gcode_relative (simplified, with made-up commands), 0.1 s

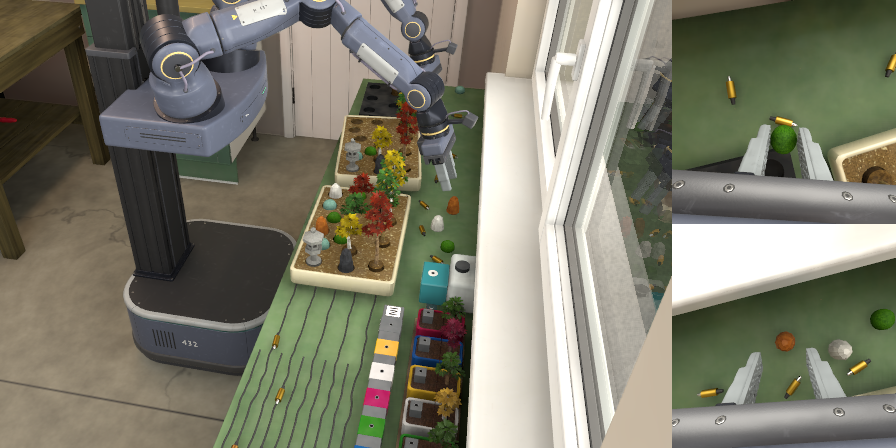R 680 -135 87, 34 -5 -94, -16 -99 0, 46. L 614 290 72, 34 -9 -94, -26 -96 0, 28. Base. Camera 676 -1444 917, -16 78 -60, 98 20 1

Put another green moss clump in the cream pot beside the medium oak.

T2 G91 G1 X-22.5 Y-3.0 Z8.4 A0.1 B-0.1 C-1.8 S26.9
